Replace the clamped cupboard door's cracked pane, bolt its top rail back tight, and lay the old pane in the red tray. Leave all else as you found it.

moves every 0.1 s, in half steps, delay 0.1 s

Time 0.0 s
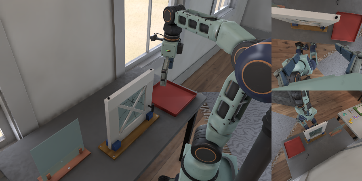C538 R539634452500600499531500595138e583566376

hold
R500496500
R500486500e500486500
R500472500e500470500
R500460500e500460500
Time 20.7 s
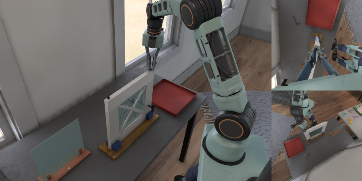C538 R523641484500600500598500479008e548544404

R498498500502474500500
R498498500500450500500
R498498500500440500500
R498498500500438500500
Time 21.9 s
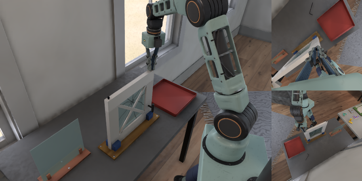C538 R523641484500600501588500547015e552543406

hold
R502500498
R506498489
R506498480
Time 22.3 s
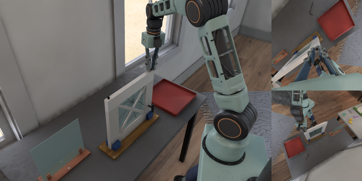C538 R523641483500600500588500547018e553543405

R500498482
R490500492
R483500506
R475500518
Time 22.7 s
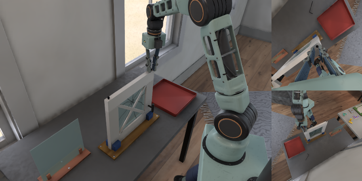C538 R523641481501600501588499547019e553542404

R471500529
R474502532
R497502523
R521500510
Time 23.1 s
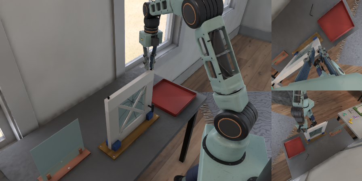C538 R520641487501600500588499547018e550545408

R534500495
R527500482
R528500469
R524500468
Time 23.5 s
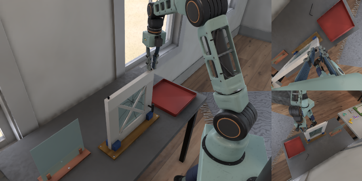C538 R525641484499600501588500547018e554542405

R499500478
R477502489
R464502506
R472500520
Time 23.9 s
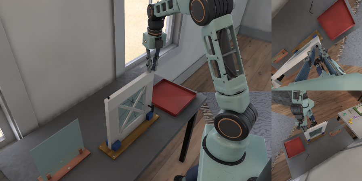C538 R523641481501600501588499547019e553542404

R471500529
R476502530
R497502523
R519502510
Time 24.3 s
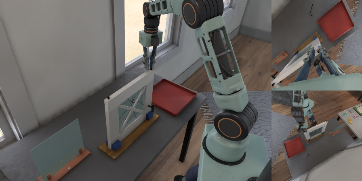C538 R520641487501600500588499547018e550545408

R534500495
R528498480
R526500470
R524500468
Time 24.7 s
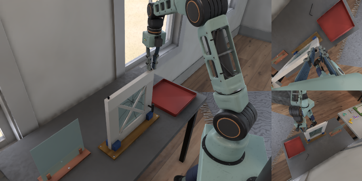C538 R525641483499600501588500547019e554542405

R499500478
R477500491
R467500507
R474500520
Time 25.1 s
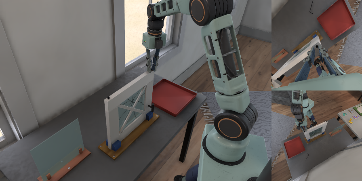C538 R523641481501600501588499547019e553542404

R471500529
R476500530
R496500521
R521500510
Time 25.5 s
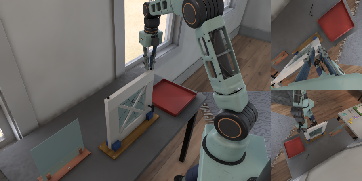C538 R520641487501600500588499547018e550545408

R534500495
R527500482
R527500472
R522500469
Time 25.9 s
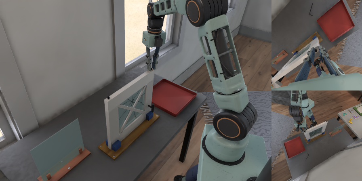C538 R525641484499600501588500547019e554542405

R501500477
R477500489
R467500507
R474502520
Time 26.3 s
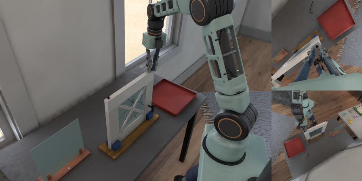C538 R523640481501600500588499547019e553542404

R471502529
R474502530
R488502521
R506502507
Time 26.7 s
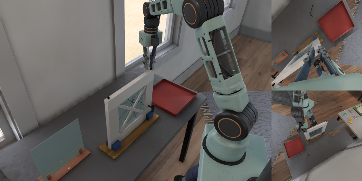C538 R519641487501600500588499547018e550545409

R520498489
R518498478
R508500482
hold
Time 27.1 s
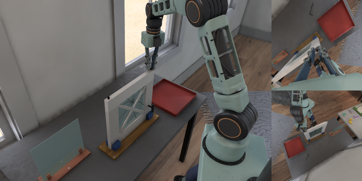C538 R523641484500600501588500547018e553543406

hold
hold
R500492500500500500503
R500482498500502500509
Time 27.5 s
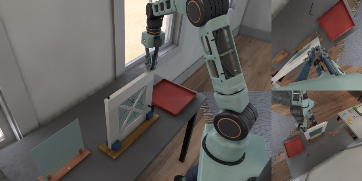C538 R523640484500600500588500547021e553543406

R494474493500508500500
R489472486500516500500
R481482478500526500500
R477494470498532500503
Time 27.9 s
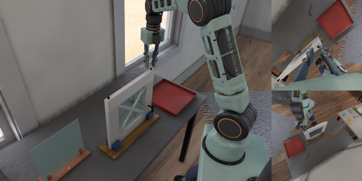C538 R520635481500600501593500536027e553541402

R475502469498534500500
R475502469500536500500
R475500469500534500500
R475500469500534502500
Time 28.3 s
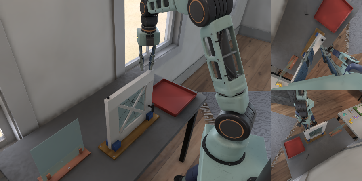C538 R515635474500600500599500510030e552540398

R475502471500534502500
R475502469500534500504
R475502469498536500500
R475502469498536500505
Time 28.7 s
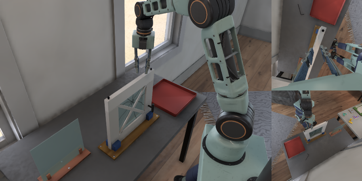C538 R510636467500600500599500483034e551539394

R475500469500534500500e489500478
R473500469500534500500
R472502467500534500500
R477502470500534500503
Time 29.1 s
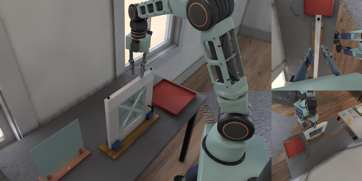C538 R504636460500600501591500458035e549539389

R478502472500532502500
R480500474498528502500
R486500481498520500500
R492500490500512500500
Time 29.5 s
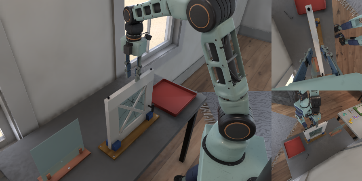C538 R500636455500600500580500440038e549539387

R495502497500506500500
hold
R500500500
hold
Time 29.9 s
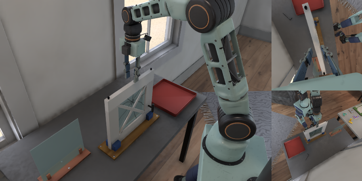C538 R499636454500600500578500438038e549539386

hold
hold
R500510500
R502524500500502500500
R502540500
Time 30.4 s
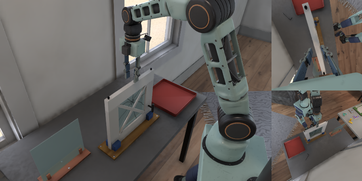C538 R499637454500600500578500438038e548539387

R500548500
R500542500
R500530500
R500514500
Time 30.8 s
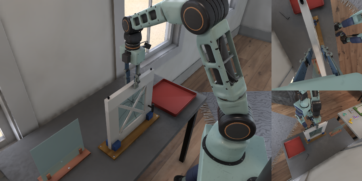C538 R499647454500600500578500437038e545541388

hold
hold
R500500500500500500462
hold
hold
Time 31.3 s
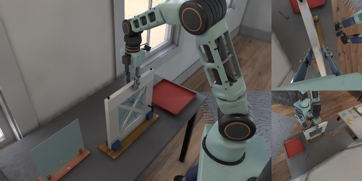C538 R499648454500600500578500437036e545541388

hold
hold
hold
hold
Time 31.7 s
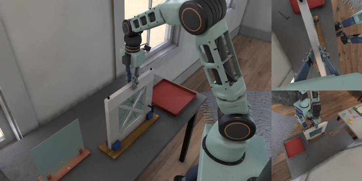C538 R499648454500600500578500437021e545541388

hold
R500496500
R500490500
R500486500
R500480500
